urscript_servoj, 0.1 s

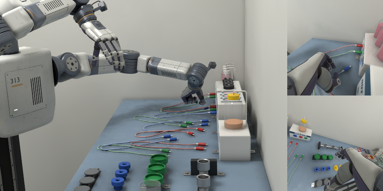R joints 124 8 -79 95 -92 101 -93, 445 77 345, 0 0 -100, 100 0 0, 96, tips 15 -12 123, 21 106 124, 4 106 125, -13 107 122, -28 104 102. L joints 20 84 -25 79 50 -109 161, 337 752 33, 11 41 -90, 96 -26 0, 6, tips 18 -32 107, 18 -62 108, 6 -43 74, -10 -40 66, -22 -39 59. Torso joints 625. Base. Camera 1456 -972 614, -62 74 -25, 78 63 -5
servoj([2.1720, 0.1345, -1.3773, 1.6622, -1.5979, 1.7614, -1.6215]) # right
rq_move(0) # right
set_thumb([0.015, -0.012, 0.123]) # right
set_index([0.021, 0.106, 0.124]) # right
set_middle([0.004, 0.106, 0.125]) # right
set_ring([-0.013, 0.107, 0.122]) # right
set_little([-0.028, 0.104, 0.102]) # right
servoj([0.3417, 1.4738, -0.4448, 1.3769, 0.8700, -1.8986, 2.8042]) # left
rq_move(240) # left
set_thumb([0.018, -0.032, 0.107]) # left
set_index([0.018, -0.062, 0.108]) # left
set_middle([0.006, -0.043, 0.074]) # left
set_ring([-0.010, -0.040, 0.066]) # left
set_little([-0.022, -0.039, 0.059]) # left
set_torso([0.625])
set_base([0.000, 0.000, 0.0000])

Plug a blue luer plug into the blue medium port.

servoj([0.3470, 1.4671, -0.4463, 1.3740, 0.8634, -1.9015, 2.8007]) # left
set_middle([0.006, -0.044, 0.074]) # left
set_base([0.000, 0.000, -0.0002])
